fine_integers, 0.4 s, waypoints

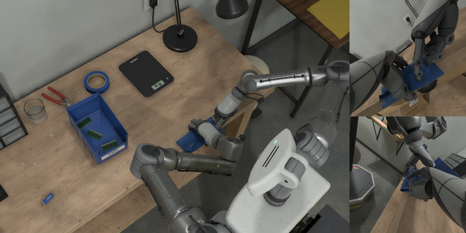R 449 -291 4, 0 18 -98, 3 98 18, 0, tips 27 86 102, 32 119 131, 5 43 71, -10 41 64. L 470 -191 4, 32 -3 -95, -94 8 -32, 76, tips 11 -5 134, 25 -97 136, 6 -97 135, -11 -97 131. Base. Camera -20 543 1586, 34 -38 -86, -68 -73 5
44873,-29133,371,399,31261,2793,0,2729,8558,10157,3173,11932,13113,542,4321,7074,-1044,4106,6380,47014,-19070,421,-19682,21342,-3591,7581,1113,-508,13403,2508,-9717,13553,623,-9702,13533,-1101,-9742,13115,0,0,0

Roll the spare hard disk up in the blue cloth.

44836,-29075,99,399,31264,2761,0,2733,8509,10198,3068,11798,13097,560,4299,6933,-1055,4134,6358,47016,-19073,419,-19685,21344,-3594,7622,1093,-485,13398,2504,-9709,13528,618,-9729,13534,-1101,-9770,13114,8,13,1
